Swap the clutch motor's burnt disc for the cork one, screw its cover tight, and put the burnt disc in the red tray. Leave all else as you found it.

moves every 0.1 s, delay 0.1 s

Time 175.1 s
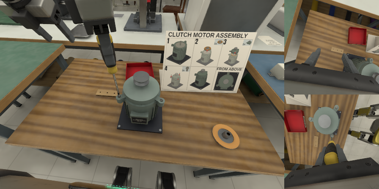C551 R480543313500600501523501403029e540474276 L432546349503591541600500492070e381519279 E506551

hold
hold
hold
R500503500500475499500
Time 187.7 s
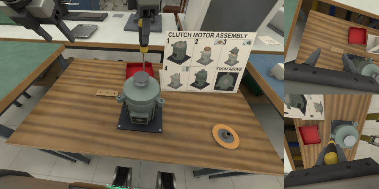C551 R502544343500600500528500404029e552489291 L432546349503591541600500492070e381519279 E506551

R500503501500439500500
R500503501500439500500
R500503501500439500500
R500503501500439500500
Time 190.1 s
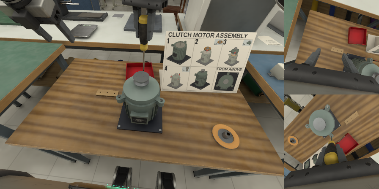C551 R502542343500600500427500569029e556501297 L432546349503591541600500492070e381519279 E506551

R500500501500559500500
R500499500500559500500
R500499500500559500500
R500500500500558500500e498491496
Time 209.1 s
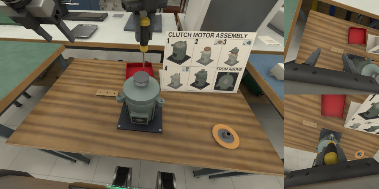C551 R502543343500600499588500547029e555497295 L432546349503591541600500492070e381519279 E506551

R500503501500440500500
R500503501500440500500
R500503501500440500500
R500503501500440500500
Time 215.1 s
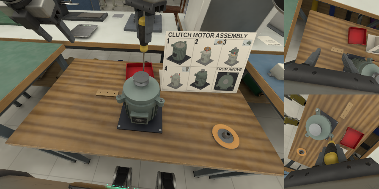C551 R502543343500600500422500563029e556503298 L432546349503591541600500492070e381519279 E506551

R500503500500440500500
R500502501500443500500
R500498501500464500500
R500493500500490500500
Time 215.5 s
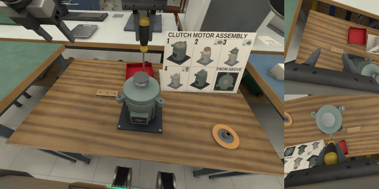C551 R502543343500600500400500497029e557504298 L432546349503591541600500492070e381519279 E506551

R500493500500519500500
R500496500500542500500
R500499500500552500500
R500500500500554500500
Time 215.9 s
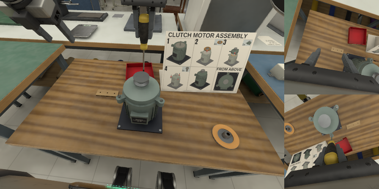C551 R502541343500600500406500534029e556503298 L432546349503591541600500492070e381519279 E506551

R500500500500554500500
R500500500500554500500
R500500500500554500500e499493497
R500500500500554500500
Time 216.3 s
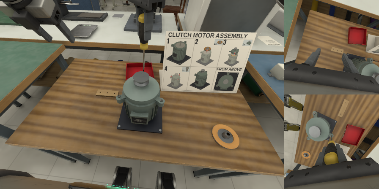C551 R502542343500600500459500591029e556501297 L432546349503591541600500492070e381519279 E506551

R500499500501555500500
R500500500500555500500
R500499500500554500500
R500499501500554500500
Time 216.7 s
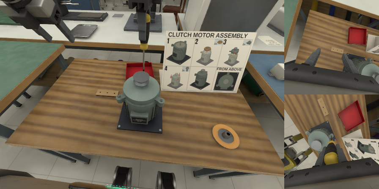C551 R502541343500600500547500588029e555498296 L432546349503591541600500492070e381519279 E506551

R500500500500554500500
R500500500500554500500
R500500500500554500500e497491496
R500500500500551500500
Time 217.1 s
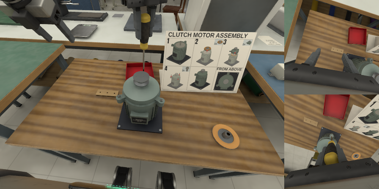C551 R502541343500600500593500537029e555497295 L432546349503591541600500492070e381519279 E506551

R500505500500532500500
R500509500500512500500
R501507500
hold
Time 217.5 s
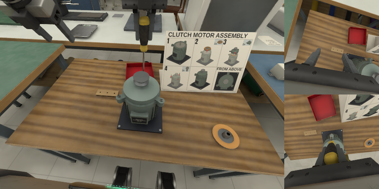C551 R502543343499600500600501498029e555495294 L432546349503591541600500492070e381519279 E506551

hold
hold
R500503501500476499500
R500503501500452499500
R500503500501443500500
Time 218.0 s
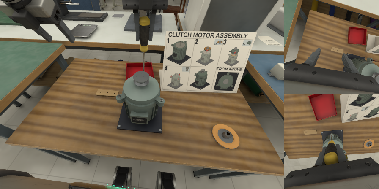C551 R502543343500600500598500521029e555496295 L432546349503591541600500492070e381519279 E506551

R500503500501442500500
R500503501500441500500
R500503501500441500500
R500503501500442500500
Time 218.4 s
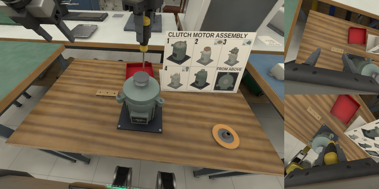C551 R502543343500600500558500582029e556498296 L432546349503591541600500492070e381519279 E506551

R500503501500442500500
R500503501500442500500
R500503500500441500500
R501503500500441500500e503503501
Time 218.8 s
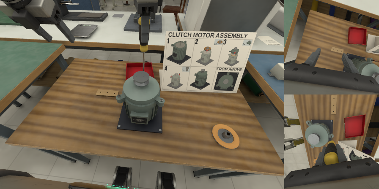C551 R502543343500600500467500594029e556502297 L432546349503591541600500492070e381519279 E506551

R501503501500442500500
R500503501500442500500
R500503501500442500500
R500503501500442500500
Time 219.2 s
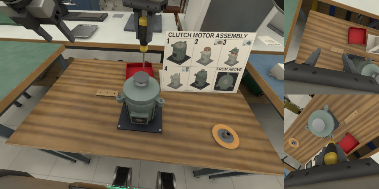C551 R502543343500600500412500547029e556503298 L432546349503591541600500492070e381519279 E506551

R500503500500445500500
R500503500500465500500
R500503500500486500500
hold
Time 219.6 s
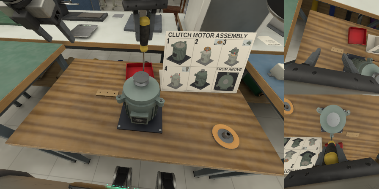C551 R502543343500600500403500477029e556505298 L432546349503591541600500492070e381519279 E506551

hold
R500495501
R501488501500503500500
R503485499500523500500
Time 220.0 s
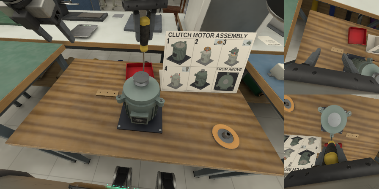C551 R502542343500600500403500476029e556503298 L432546349503591541600500492070e381519279 E506551

R505488498500544500500
R510491498500553500500
R514491497500555500500
R518491494500556500500e519488493
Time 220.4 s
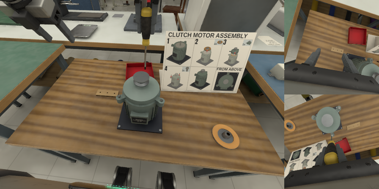C551 R505537342500600500407500538029e559500296 L432546349503591541600500492070e381519279 E506551

R520491490500555500500
R521493486500555500500
R521496482500556500500
R520498478500556500500
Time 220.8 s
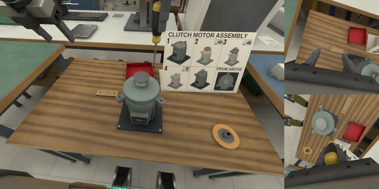C551 R514534337500600500465500594029e570495292 L432546349503591541600500492070e381519279 E506551

R517499475500556500500e527487485
R513499473499556500500e523485483
R508500471499555501500e519484483
R504500471500555500500
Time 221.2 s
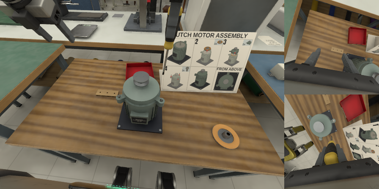C551 R520533326500600500546500589029e580489285 L432546349503591541600500492070e381518279 E506551

R500500472500556500500
R496500475500556500500
R494501478499556500500e498481484
R493501481499556500500e494480483
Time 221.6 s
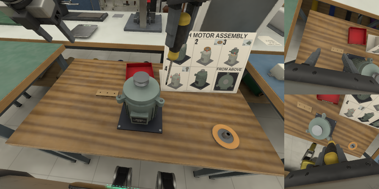C551 R520534316500600501593500537029e583484280 L432546349503591541600500492070e381519279 E506551

R493501485500556500500
R495501490500555500500
R496501494500552500500
R498501497499533500500
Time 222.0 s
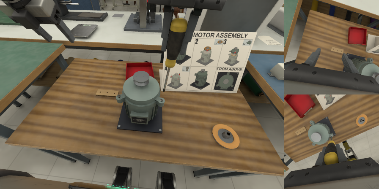C551 R517534309500600500590500456029e580476274 L432546349503591541600500492070e381519279 E506551

hold
R500500501500502500500
hold
R500499500
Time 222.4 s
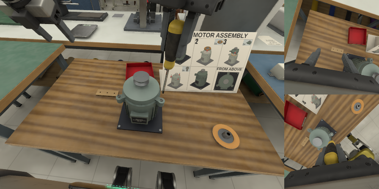C551 R517535309500600500573500432029e578474272 L432546349503591541600500492070e381519279 E506551

hold
hold
R500507500500486500500
R501514500500473500500
R501517500500468500500e506511510
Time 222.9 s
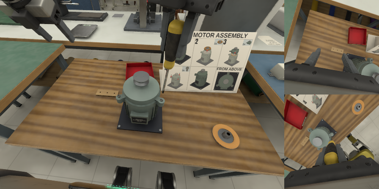C551 R517535309500600500578500438029e579474273 L432546349503591541600500492070e381519279 E506551

R501515500500470500500
R500512500500482500500
R500510500500494500500
R500508499
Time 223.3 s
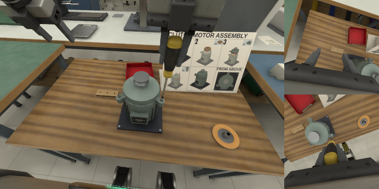C551 R517542309500600500596500473029e581479277 L432546349503591541600500492070e381519279 E506551

R500506499
R500504500500500500500
hold
hold
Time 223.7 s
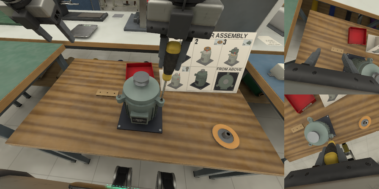C551 R517544309500600500596500474029e581480277 L432546349503591541600500492070e381519279 E506551

R500503500500476500500
R500503500500453500500
R500503500500444500500
R501503501500443500500e505515510
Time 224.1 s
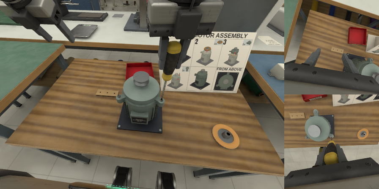C551 R517544309500600500596500527029e583485281 L432546349503591541600500492070e381519279 E506551

R501503501500442500500
R501503501500442500500
R500503501500442500500
R500503501500442500500e502514508
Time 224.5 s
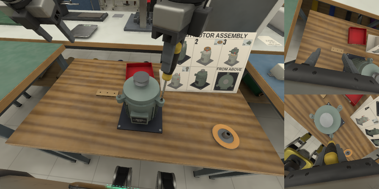C551 R517544309500600500552500585029e585489284 L432546349503591541600500492070e381519279 E506551

R500503501500442500500
R500503500500442500500
R501503501500442500500
R501503501500442500500
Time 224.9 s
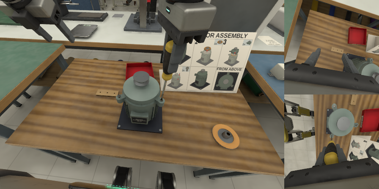C551 R517544309500600500470500595029e585495287 L432546349503591541600500492070e381519279 E506551

R500503501500443500500e501513506
R500503501500443500500
R500503501500442500500
R500503501500442500500
